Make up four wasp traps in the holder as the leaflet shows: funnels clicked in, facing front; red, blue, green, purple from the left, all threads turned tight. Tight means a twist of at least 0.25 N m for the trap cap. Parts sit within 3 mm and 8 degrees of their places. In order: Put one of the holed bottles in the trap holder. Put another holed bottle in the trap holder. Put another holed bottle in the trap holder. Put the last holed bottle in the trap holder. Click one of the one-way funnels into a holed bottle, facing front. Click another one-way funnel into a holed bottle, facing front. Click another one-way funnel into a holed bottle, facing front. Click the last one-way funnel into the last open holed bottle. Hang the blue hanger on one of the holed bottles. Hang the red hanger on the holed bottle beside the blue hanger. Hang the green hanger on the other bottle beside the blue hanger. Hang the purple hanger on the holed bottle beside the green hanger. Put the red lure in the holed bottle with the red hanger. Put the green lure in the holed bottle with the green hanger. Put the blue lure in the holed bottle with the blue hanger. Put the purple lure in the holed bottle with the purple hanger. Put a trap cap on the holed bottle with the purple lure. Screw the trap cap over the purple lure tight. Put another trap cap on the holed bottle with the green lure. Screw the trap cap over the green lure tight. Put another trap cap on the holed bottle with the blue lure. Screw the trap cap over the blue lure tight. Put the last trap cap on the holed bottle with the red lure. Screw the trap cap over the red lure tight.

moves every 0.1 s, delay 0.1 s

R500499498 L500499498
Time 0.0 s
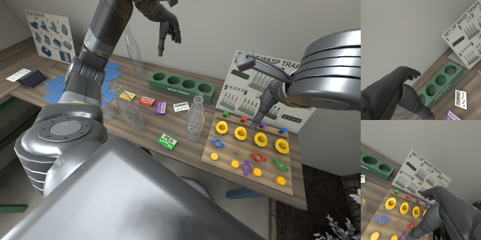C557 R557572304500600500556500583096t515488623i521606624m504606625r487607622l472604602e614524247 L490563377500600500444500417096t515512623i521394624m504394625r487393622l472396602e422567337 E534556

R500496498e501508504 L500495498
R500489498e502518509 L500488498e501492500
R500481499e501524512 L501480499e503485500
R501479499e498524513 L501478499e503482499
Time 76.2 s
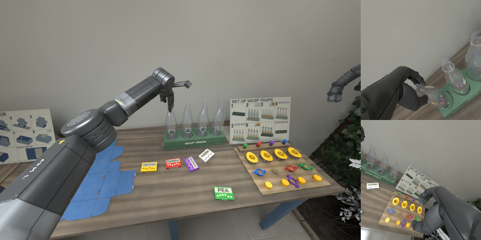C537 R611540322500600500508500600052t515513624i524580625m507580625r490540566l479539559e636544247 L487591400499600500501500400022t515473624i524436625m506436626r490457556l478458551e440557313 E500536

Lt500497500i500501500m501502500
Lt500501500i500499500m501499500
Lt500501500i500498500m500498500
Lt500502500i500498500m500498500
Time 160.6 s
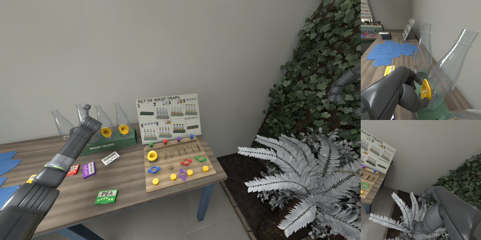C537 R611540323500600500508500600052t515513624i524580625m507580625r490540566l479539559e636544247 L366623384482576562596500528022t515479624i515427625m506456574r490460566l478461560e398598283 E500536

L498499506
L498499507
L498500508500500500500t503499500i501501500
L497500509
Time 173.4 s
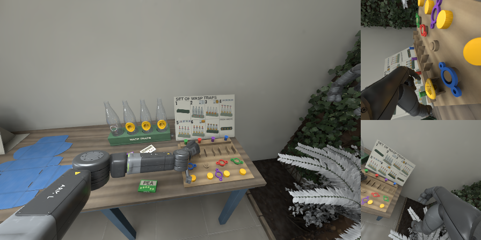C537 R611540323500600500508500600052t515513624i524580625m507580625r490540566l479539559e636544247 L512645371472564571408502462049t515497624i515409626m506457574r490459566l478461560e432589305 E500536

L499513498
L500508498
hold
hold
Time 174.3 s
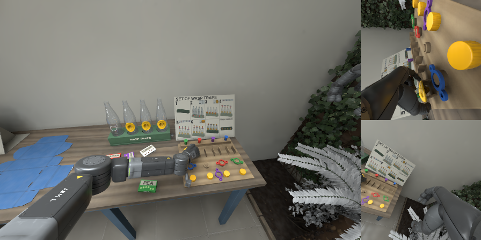C537 R611540323500600500508500600052t515513624i524580625m507580625r490540566l479539559e636544247 L512650371473565571407502463039t515490624i515415626m506457574r490459566l478461560e432593303 E500536

Lt500501500i500500499
Lt500497500i500504500m500500499r500500499l501500499
Lt501491499i501506499m500500497r500500497l501500497
hold
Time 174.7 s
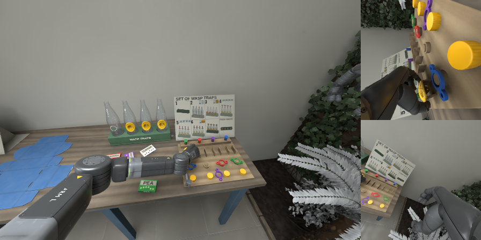C537 R611540323500600500508500600052t515513624i524580625m507580625r490540566l479539559e636544247 L512650371473565571407502463035t515488624i515419625m506457574r490459566l479461560e432593303 E500536

Lt500490499i500509499m500500497r500500497l501500497
Li500510499m500500497r500500497l501499497
Lm500500497
Lm500500497r500500497l500500498
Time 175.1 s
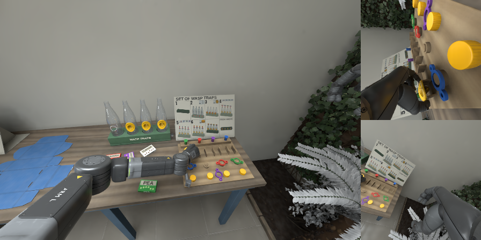C537 R611540323500600500508500600052t515513624i524580625m507580625r490540566l479539559e636544247 L512650371473565571407502463033t515486624i515419625m506457570r490459562l479461556e432593303 E500536

Lm500500497l500500498
L499493499m500500497r500499497l500500498
L499481499
L494473501501497498500m500500497r499499498l500499499e493487505
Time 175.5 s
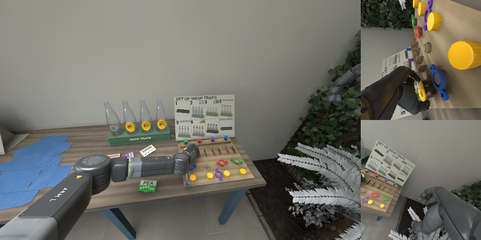C537 R611540323500600500508500600052t515513624i524580625m507580625r490540566l479539559e636544247 L512649371473565571407502463033t515486624i515419625m506457566r491459558l479460553e432592303 E500536

L485474503502492494500e487492501
L477482504502488489500
L473488505502486486500m500499499r500499499l500499499
L472492505502485485500
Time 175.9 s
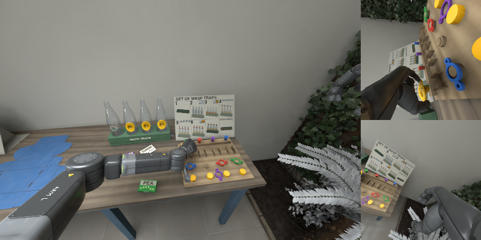C537 R611540323500600500508500600052t515513624i524580625m507580625r490540566l479539559e636544247 L507641372472566570412511453033t515486624i515419625m506457563r490458557l479459552e427590304 E500536

L472494505502485485500
L472494505502485485500
L472494505502485485500
L472494505502484485500e488510489
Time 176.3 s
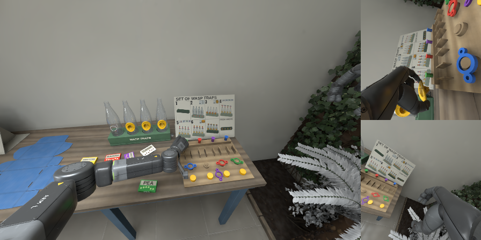C537 R611540323500600500508500600052t515513624i524580625m507580625r490540566l479539559e636544247 L496639374472570565427529438033t515486624i515419625m506456563r490458556l478459551e420595299 E500536

L471495505502484485500e489509490
L472494505502485485500e489508490
L471495505502485485500e490509489
L472493506503485485500e491509490
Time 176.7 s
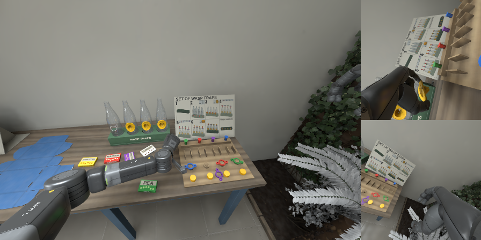C537 R611540323500600500508500600052t515513624i524580625m507580625r490540566l479539559e636544247 L486637376473574561448543426033t515486624i515419625m506456563r490458556l478459551e416599295 E500536

L472494505502485485500e492508490
L472495505502485485500e493508491
L471494505502484485500e493506491
L471495505502484486500
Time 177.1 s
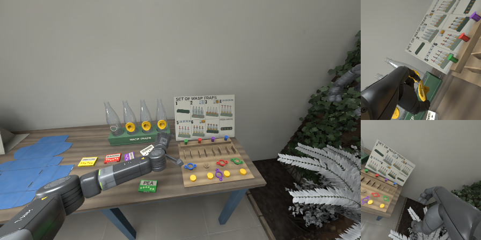C537 R611540323500600500508500600052t515513624i524580625m507580625r490540566l479539559e636544247 L476635378477578558473553419033t515486624i515419625m506456563r490458556l478459551e412602291 E500536

L472494505502485485500
L471494505502485485500
L471494505502485485500
L471494505502484486500
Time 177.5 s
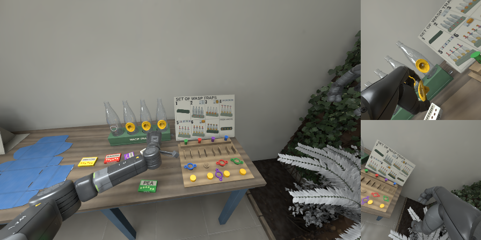C537 R611540323500600500508500600052t515513624i524580625m507580625r490540566l479539559e636544247 L465633380481581556501557418033t515486624i515419625m506456563r490458556l478459551e410604287 E500536

L472495505502484485500
L472495505502485485500e497502496
L472495505502485485500e496501497
L471494505502485486500e496501497
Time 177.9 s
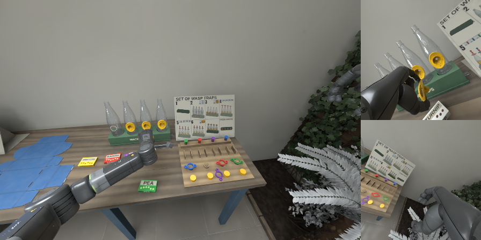C537 R611540323500600500508500600052t515513624i524580625m507580625r490540566l479539559e636544247 L455632382486583554528556422033t515486624i515419625m506456563r490458556l478459551e408606285 E500536

L471495504502485486500e498502497
L471494504502484485500
L471494505502484485500
L472495505502485485500
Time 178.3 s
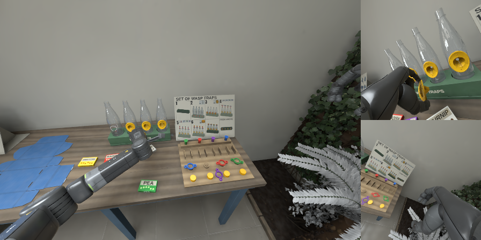C537 R611540323500600500508500600052t515513624i524580625m507580625r490540566l479539559e636544247 L445630384491584554554550432033t515486624i515419625m506456563r490458556l478459551e407606284 E500536

L472495505502485485500t499491499i502509500m500499500r500499499
L471495504502485486500
L471495504502484485500
L471495504502485485500e498498501
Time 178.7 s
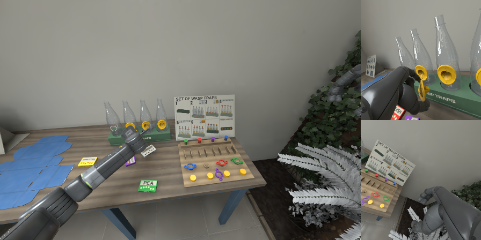C537 R611540323500600500508500600052t515513624i524580625m507580625r490540566l479539559e636544247 L434628386497583555575539446034t514486624i516419626m506455563r490457556l478459551e407607283 E500536

L471495504502485485500e498497502
L471494505502485486500e499496503
L472495504502485485500
L472495504502485485500
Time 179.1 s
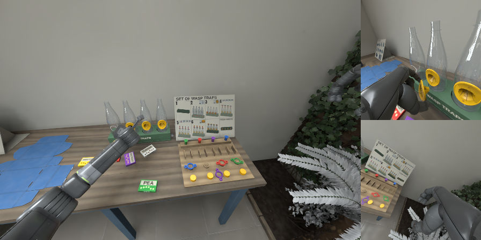C537 R611540323500600500508500600052t515513624i524580625m507580625r490540566l479539559e636544247 L424626388502582557590524463034t514486624i516419626m506455563r490457556l478459551e407607283 E500536

L471495504502484485500t502491499i500509499
L471495505502484485500
L472495504502485485500
L472495504502485485500
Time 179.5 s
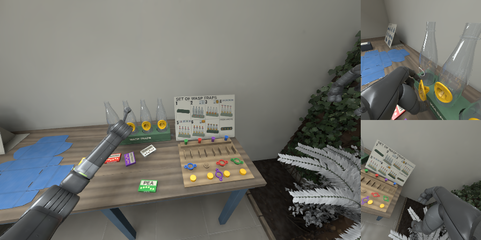C537 R611540323500600500508500600052t515513624i524580625m507580625r490540566l479539559e636544247 L414625390506580560598505483034t515486624i515419626m506455563r490457556l478459551e408606285 E500536

L472495504502485485500
L472495504502485485500
L472495504502485485500e500489509
L476495503501487487500e499489508
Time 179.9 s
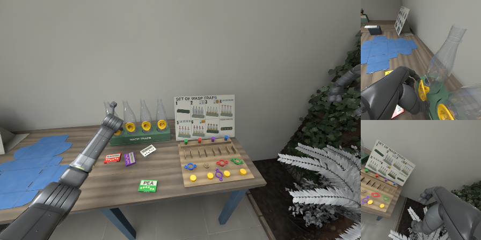C537 R611540323500600500508500600052t515513624i524580625m507580625r490540566l479539559e636544247 L403623392510576564599485502034t515486624i515419626m506455563r490457556l478459551e409604287 E500536

L482496502501490491500
L490498501
L496498500500498498500
hold
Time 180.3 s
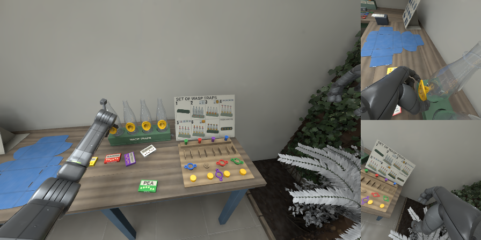C537 R611540323500600500508500600052t515513624i524580625m507580625r490540566l479539559e636544247 L398622394511575566596475513034t515486624i515419626m506455563r490457556l478459551e409601289 E500536

L499499499
hold
hold
hold
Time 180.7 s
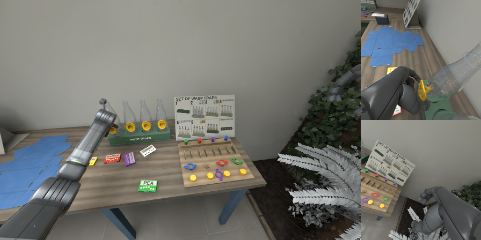C537 R611540323500600500508500600052t515513624i524580625m507580625r490540566l479539559e636544247 L397622394511575565596474514034t515486624i515419626m506455563r490457556l478459551e409601290 E500536

L499504501503501503500
L499508503504501504500
L498508506504501504500
L498503509
L498500509
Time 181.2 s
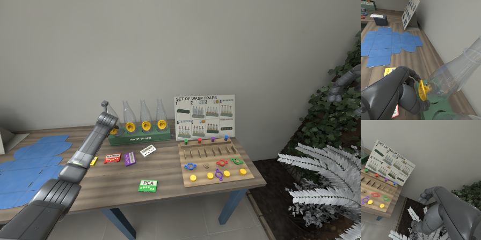C537 R611540323500600500508500600052t515513624i524580625m507580625r490540566l479539559e636544247 L397624395509573568597478512034t515486624i515419626m506455563r490457556l478459551e409602289 E500536

L499499508
L499499506
L499498506
hold
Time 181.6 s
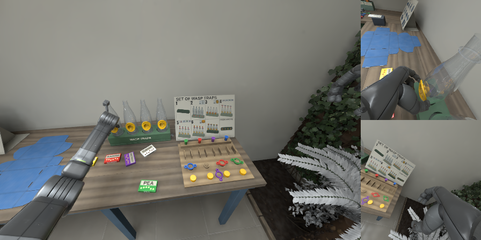C537 R611540323500600500508500600052t515513624i524580625m507580625r490540566l479539559e636544247 L397625398508572569597478511034t515486624i515419626m506455563r490457556l478459551e411600291 E500536

hold
hold
hold
hold
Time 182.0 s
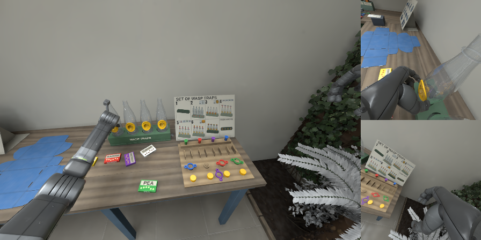C537 R611540323500600500508500600052t515513624i524580625m507580625r490540566l479539559e636544247 L397625400508572569597478511034t515486624i515419626m506455563r490457556l478459551e412600292 E500536

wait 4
L499500498
hold
Lt502491499i500509499
L499500499
hold
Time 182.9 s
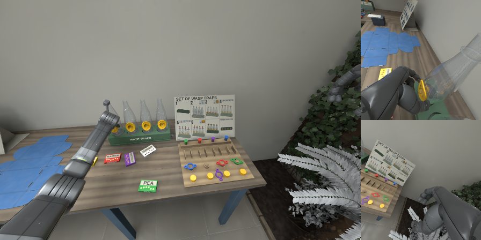C537 R611540323500600500508500600052t515513624i524580625m507580625r490540566l479539559e636544247 L397625399508572569597478511034t515486624i515419625m506455563r490457556l478459551e412600292 E500536

hold
L500500499
hold
L499501499
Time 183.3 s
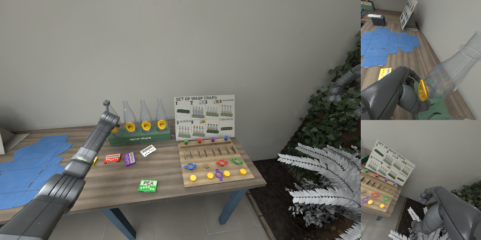C537 R611540323500600500508500600052t515513624i524580625m507580625r490540566l479539559e636544247 L397625399508572569597478511034t516486624i515420625m506455563r490457556l478459551e412600292 E500536

Lt499491499
hold
L499500499
hold
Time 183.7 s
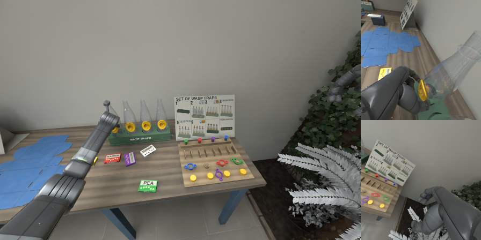C537 R611540323500600500508500600052t515513624i524580625m507580625r490540566l479539559e636544247 L397625399508572569597478511034t516486624i515420625m506455563r490457556l478459551e412600292 E500536

L500501499
hold
hold
L499499499
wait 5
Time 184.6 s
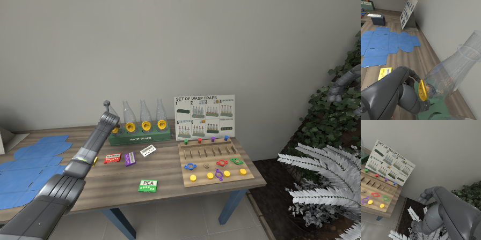C537 R611540323500600500508500600052t515513624i524580625m507580625r490540566l479539559e636544247 L397626399508572569597478511034t516486624i515420625m506455563r490457556l478459551e412600292 E500536

L499499500
L499498500
Lt498491499i501509499
L499498500
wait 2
